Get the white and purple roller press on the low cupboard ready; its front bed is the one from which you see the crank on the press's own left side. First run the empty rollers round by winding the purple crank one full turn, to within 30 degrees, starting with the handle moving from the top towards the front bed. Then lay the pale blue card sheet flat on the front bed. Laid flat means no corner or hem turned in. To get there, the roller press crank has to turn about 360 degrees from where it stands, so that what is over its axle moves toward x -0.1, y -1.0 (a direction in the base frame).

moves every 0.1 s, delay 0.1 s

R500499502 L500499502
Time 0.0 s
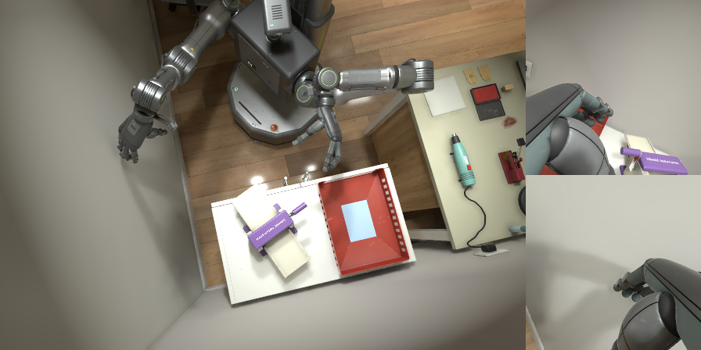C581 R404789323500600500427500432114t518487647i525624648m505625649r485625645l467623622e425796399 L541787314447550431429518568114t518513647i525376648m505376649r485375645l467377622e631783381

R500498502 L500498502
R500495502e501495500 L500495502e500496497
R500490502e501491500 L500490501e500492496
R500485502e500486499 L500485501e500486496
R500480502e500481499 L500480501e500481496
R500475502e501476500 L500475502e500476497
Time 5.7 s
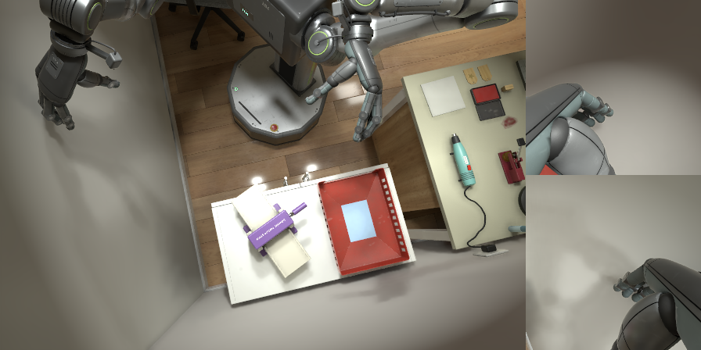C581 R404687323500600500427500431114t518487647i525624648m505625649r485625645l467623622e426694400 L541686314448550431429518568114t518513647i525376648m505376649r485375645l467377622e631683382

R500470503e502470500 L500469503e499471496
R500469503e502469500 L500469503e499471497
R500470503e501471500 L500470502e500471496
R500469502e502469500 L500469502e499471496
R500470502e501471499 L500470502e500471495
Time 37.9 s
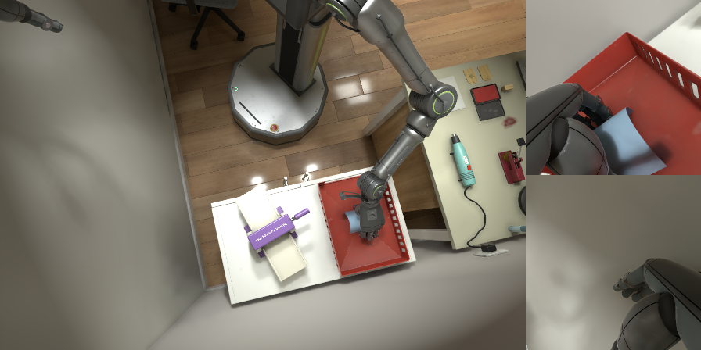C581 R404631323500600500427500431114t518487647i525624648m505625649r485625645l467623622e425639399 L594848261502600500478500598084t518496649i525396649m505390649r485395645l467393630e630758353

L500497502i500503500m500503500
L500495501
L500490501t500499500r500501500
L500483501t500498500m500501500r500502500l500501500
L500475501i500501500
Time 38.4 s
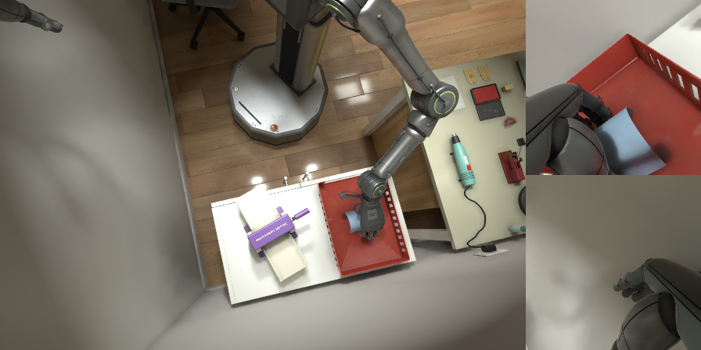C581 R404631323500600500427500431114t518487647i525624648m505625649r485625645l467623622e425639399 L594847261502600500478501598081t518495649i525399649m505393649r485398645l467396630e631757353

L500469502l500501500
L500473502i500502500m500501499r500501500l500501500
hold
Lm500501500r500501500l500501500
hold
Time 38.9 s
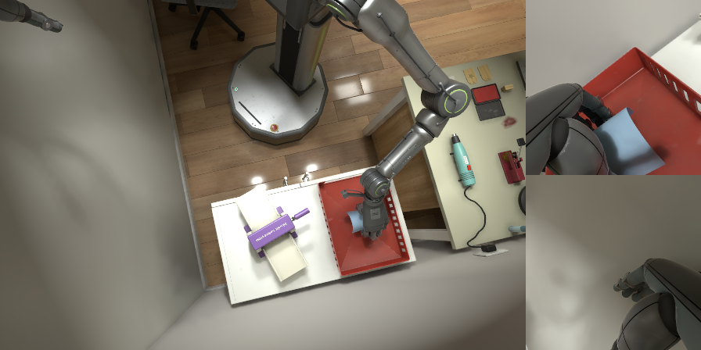C581 R404631323500600500427500431114t518487647i525624648m505625649r485625645l467623622e425639399 L594838261502600499478501598078t518494649i525400649m505395648r485400645l467398630e635749351

Lt500500499r500502500l500501500
Lt500501499i501500500
Ll500501500
Lt500499500i500501500m500502500r500502500l500502500
hold
L498495502t500499500r500502500
L495487503498499500500
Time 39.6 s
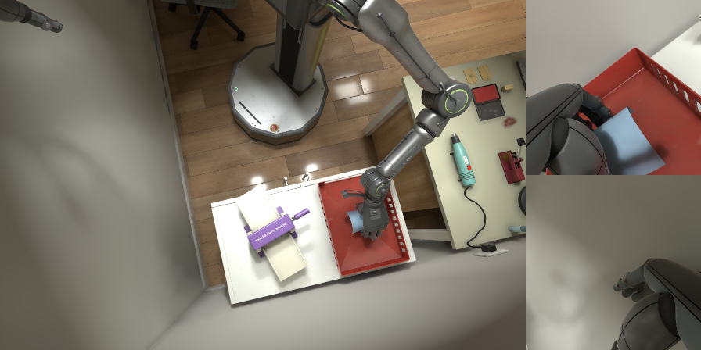C581 R404631323500600500427500431114t518487647i525624648m505625649r485625645l467623622e425639399 L594838261502600500478501598078t518495648i525400649m505397649r485403645l467401630e636749351

L489475505495498499500i500501500
L482461507493498498500r500501500l500501500
L474451509490497498500
L466445511489496498500i500501500
L459446514488496499500
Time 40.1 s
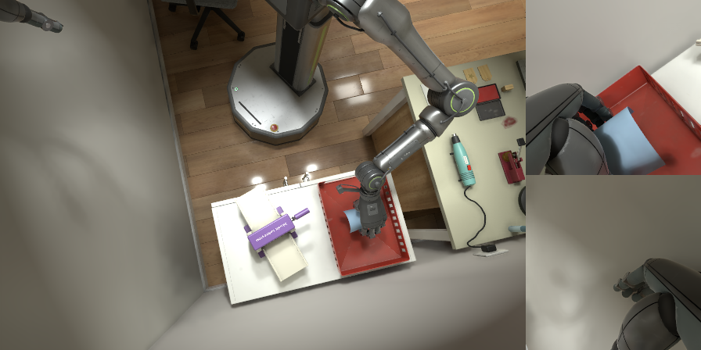C581 R404631323500600500427500431114t518487647i525624648m505625649r485625645l467623622e425639399 L588826263504600492476509597078t518495648i525401649m505397649r485404645l467402630e638744350

L451450515487496500500
L445456517486496502500t500499500
L440463518487495503500
L436469519488495504500i500501500m500501500r500501500
L433475519490495504500
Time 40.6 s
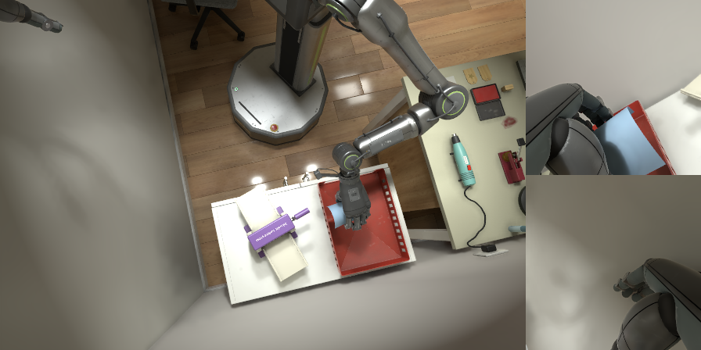C581 R404631323500600500427500431114t518487647i525624648m505625649r485625645l467623622e425639399 L568808268504597474470526592078t518495648i525401649m505397649r485404645l467402630e634750350

L432480519492496505500
L430485519494496506500t500499500i500501500
L430490519497496507500
L429495518500496507500
L429500518503496506500i500501500r500501500
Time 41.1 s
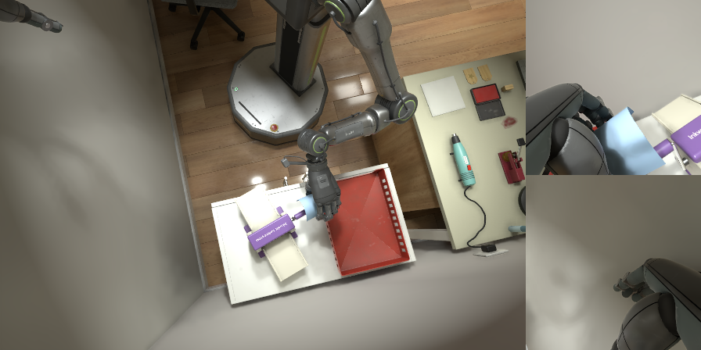C581 R404631323500600500427500431114t518487647i525624648m505625649r485625645l467623622e425639399 L542801274499594466462531587077t518494648i525402649m505398649r485404645l467402630e610778355

L429505517507496505500t500499500
L430510515510496503500
L431515513512496502500l500501500
L435521509513496501500
L440529504513496499500
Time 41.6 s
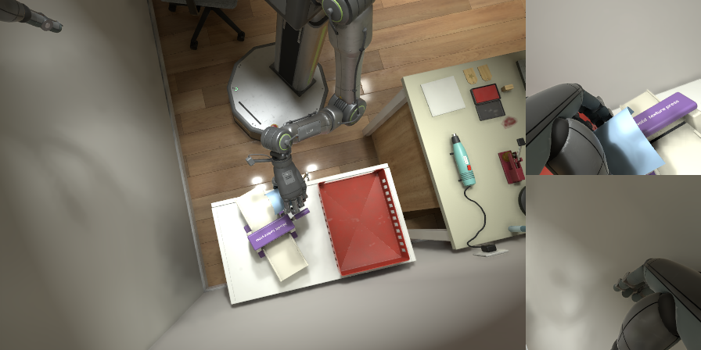C581 R404631323500600500427500431114t518487647i525624648m505625649r485625645l467623622e425639399 L514805279496597476456520587076t518494648i525402649m505398649r485405645l467403630e574795359

L447534498512496498500
L456538492511496497500
L465537489508497497500
L475531489506497497500
L484522492
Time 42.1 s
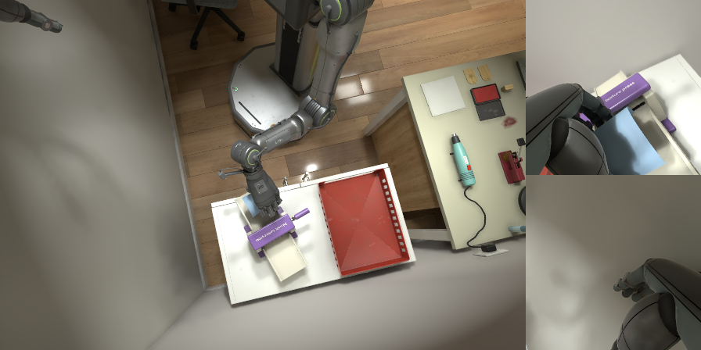C581 R404631323500600500427500431114t518487647i525624648m505625649r485625645l467623622e425639399 L495819278500600491451508587076t518494648i525402649m505398649r485405645l467403630e549796358

L491511496502499499500t500499500
hold
L499500501i500501500m500501500
hold
L500499501r500501500
Li500501500
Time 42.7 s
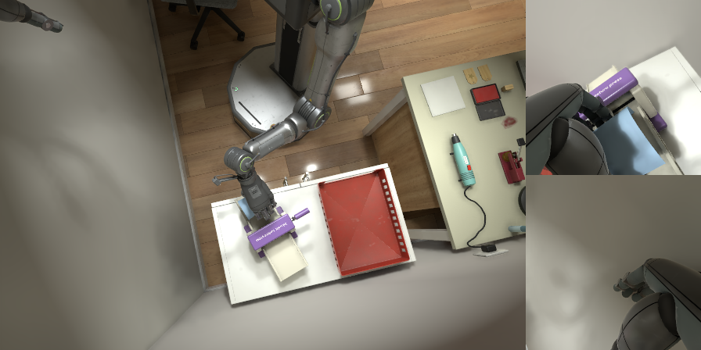C581 R404631323500600500427500431114t518487647i525624648m505625649r485625645l467623622e425639399 L492824276501600493450506587076t518494648i525402649m505398649r485405645l467403630e544795356

hold
L500499501t500498500
L500504500498501498500
L499510499497502496500i500501500
L499515498496502494500m500501500r500501500l500501500
L499516498496502493500
L499511498497502495500i500501500
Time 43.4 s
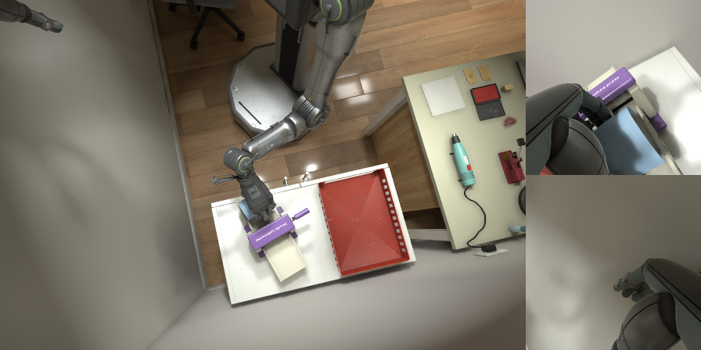C581 R404631323500600500427500431114t518487647i525624648m505625649r485625645l467623622e425639399 L492827275504600491452510587075t518493648i525403649m505399649r485406645l467404630e542796358

L499506500
hold
Li500501500r500501500
hold
hold
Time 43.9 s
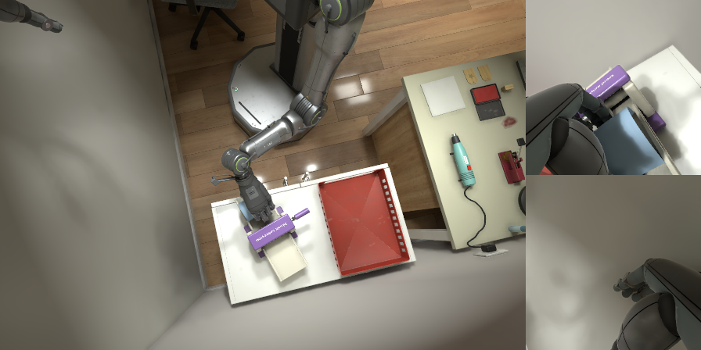C581 R404631323500600500427500431114t518487647i525624648m505625649r485625645l467623622e425639399 L492830274508599489454514588074t518493648i525403649m505399649r485406645l467404630e541796359

Li500501500
Lt500502501i500496501m500496500r500495501l500495500
L501498501t500510501i500488502m500487501r500483501l500488498
Lt500515500i500479500m500481500r500476500l500478495
Lt500514498i500485499m500485499r500479499l501483495
L500499501t500509498i500488498m500492499l501492497
Lt500504499l500497498
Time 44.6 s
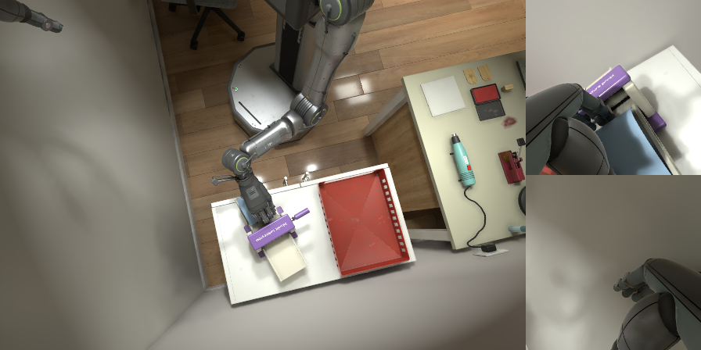C581 R404631323500600500427500431114t518487647i525624648m505625649r485625645l467623622e425639399 L492830274508599489454514588108t518508648i525383650m505381649r485382646l467382625e541796359

Lt500501500i500498499
L500498501t500498501i500501500
Ll499496498
hold
hold
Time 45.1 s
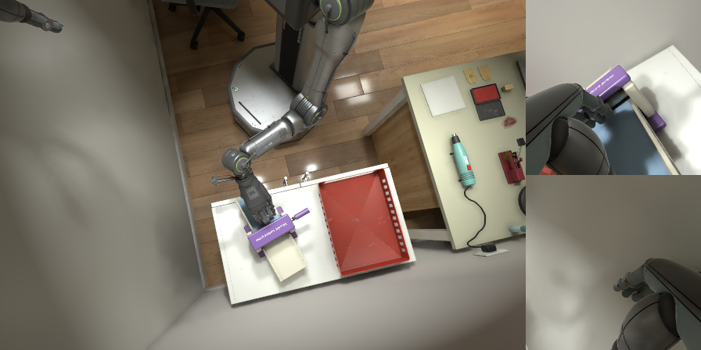C581 R404631323500600500427500431114t518487647i525624648m505625649r485625645l467623622e425639399 L492830274508599489454514588114t518511648i525378649m505379649r485378645l468383625e541796359

L502491504499500501500
L504483506498500503500
L509473510496502505500
L513466513494503508500
L516464515493506510500
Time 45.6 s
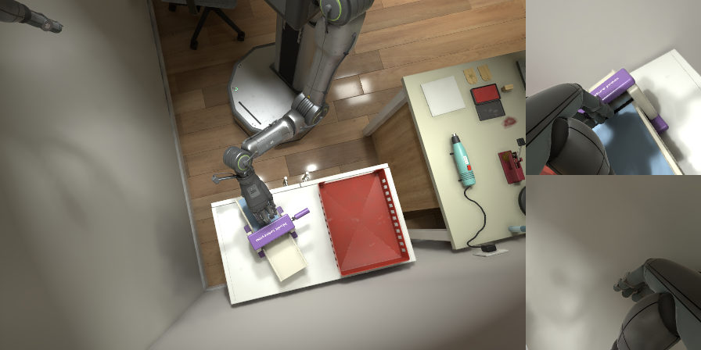C581 R404631323500600500427500431114t518487647i525624648m505625649r485625645l467623622e425639399 L493826275506599487454514588114t518510648i525378649m505379649r485378645l467381624e543797360

L518464515492508511500
L518468515492509511500
L517472513492509511500
L513478511493507509500
L510484509495505507500
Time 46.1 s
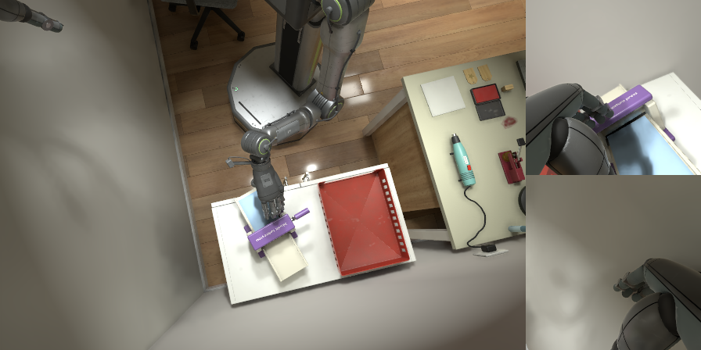C581 R404631323500600500427500431114t518487647i525624648m505625649r485625645l467623622e425639399 L499813280491597477460518590114t518510648i525378649m505379649r485378645l467381624e557799366

L506490506497503504500
L503494504
hold
hold
hold
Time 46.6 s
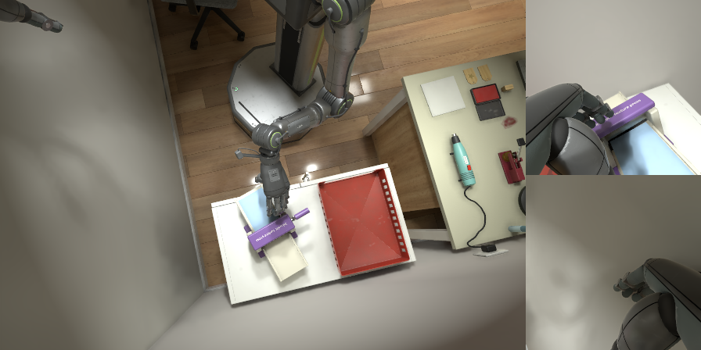C581 R404631323500600500427500431114t518487647i525624648m505625649r485625645l467623622e425639399 L501809282483595473463519591114t518510648i525378649m505379649r485378645l467381624e564799368

hold
hold
hold
hold
hold
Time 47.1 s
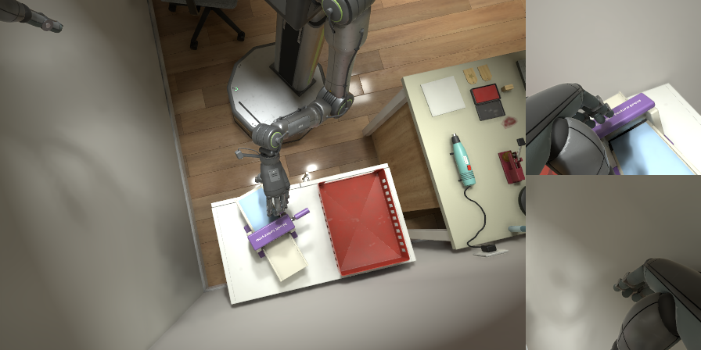C581 R404631323500600500427500431114t518487647i525624648m505625649r485625645l467623622e425639399 L501809282483595473463519591114t518510648i525378649m505379649r485378645l467381624e564799368

hold
hold
hold
hold
hold
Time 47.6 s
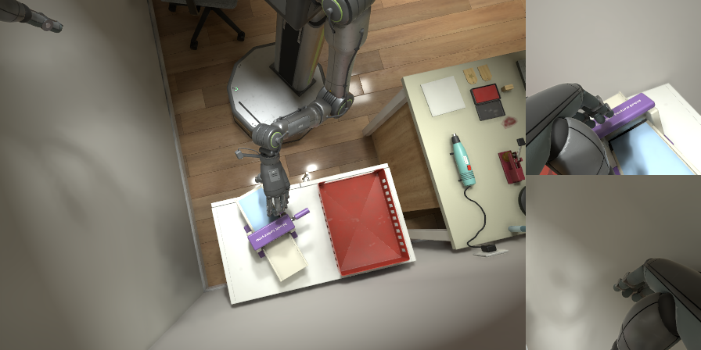C581 R404631323500600500427500431114t518487647i525624648m505625649r485625645l467623622e425639399 L501809282483595473463519591114t518510648i525378649m505379649r485378645l467381624e564799368

done
